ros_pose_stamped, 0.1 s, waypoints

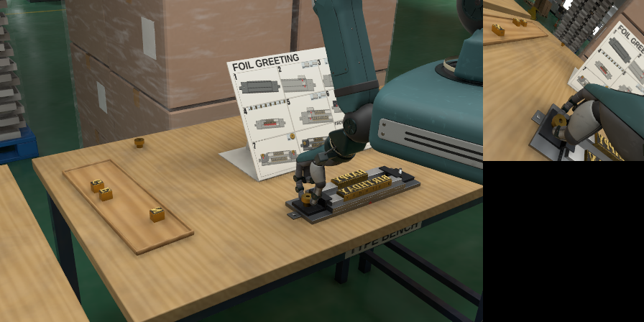R 386 -57 890, 2 6 -100, 95 -30 0, 9, tips 12 29 124, 19 63 125, 6 44 63. Base. Camera -173 787 1450, 60 -67 -43, -74 -67 1
pose: {position: {x: 0.3859, y: -0.0567, z: 0.8896}, orientation: {x: -0.807, y: -0.590, z: -0.024, w: 0.019}}
gripper: {position: 0.0094}
thumb: {thumb_x: 0.0125, thumb_y: 0.0294, thumb_z: 0.1240}
index: {index_x: 0.0188, index_y: 0.0632, index_z: 0.1253}
middle: {middle_x: 0.0064, middle_y: 0.0444, middle_z: 0.0630}
base: {forward: 0.0000, left: 0.0000, turn_left: 0.000}

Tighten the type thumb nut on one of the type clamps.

pose: {position: {x: 0.3859, y: -0.0564, z: 0.8894}, orientation: {x: -0.804, y: -0.594, z: -0.019, w: 0.016}}
gripper: {position: 0.0000}
thumb: {thumb_x: 0.0117, thumb_y: 0.0282, thumb_z: 0.1241}
index: {index_x: 0.0187, index_y: 0.0644, index_z: 0.1253}
middle: {middle_x: 0.0065, middle_y: 0.0445, middle_z: 0.0630}
base: {forward: 0.0001, left: 0.0000, turn_left: 0.000}
